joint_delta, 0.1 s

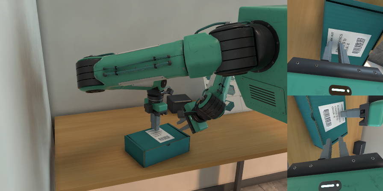R joints 73 -11 -118 109 26 -103 36, 400 143 142, 75 4 -67, 66 4 75, 18. L joints 73 44 -100 107 70 -73 -20, 518 195 99, 0 0 -100, -100 -4 0, 16. Torso joints 756. Base. Camera -419 788 649, 82 -47 -34, -50 -87 0

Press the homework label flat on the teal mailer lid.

R516530501550502483509500 L497527489579476490554500 B500500500
